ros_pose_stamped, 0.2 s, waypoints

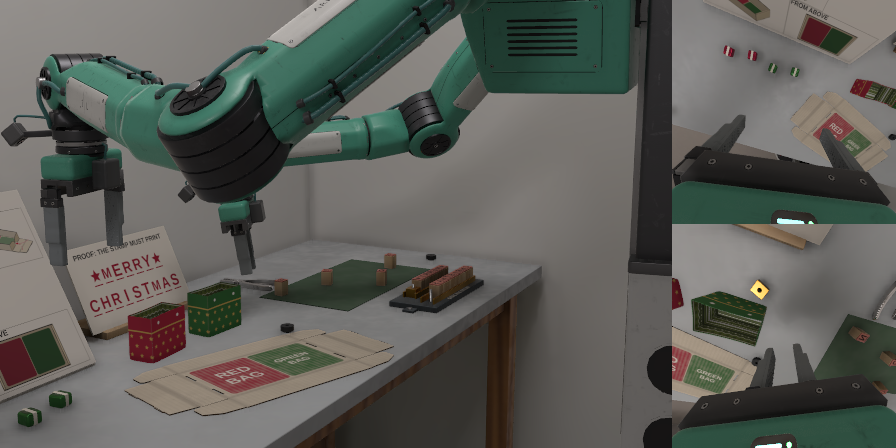R 606 -182 97, -14 -4 -99, 29 -96 0, 27. L 594 304 234, 0 0 -100, 0 -100 0, 110. Base. Camera -117 1284 486, 35 -92 -19, -94 -35 -1
right_pose: {position: {x: 0.6057, y: -0.1819, z: 0.0965}, orientation: {x: 0.987, y: 0.144, z: -0.073, w: 0.011}}
right_gripper: {position: 0.0273}
left_pose: {position: {x: 0.5937, y: 0.3036, z: 0.2335}, orientation: {x: -1.000, y: 0.000, z: 0.001, w: 0.000}}
left_gripper: {position: 0.1100}
base: {forward: 0.0000, left: 0.0000, turn_left: 0.000}

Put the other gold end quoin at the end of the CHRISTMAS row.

right_pose: {position: {x: 0.6516, y: -0.1456, z: 0.0973}, orientation: {x: 0.940, y: 0.329, z: -0.086, w: 0.033}}
left_pose: {position: {x: 0.5937, y: 0.3037, z: 0.2335}, orientation: {x: -1.000, y: 0.000, z: 0.000, w: 0.000}}
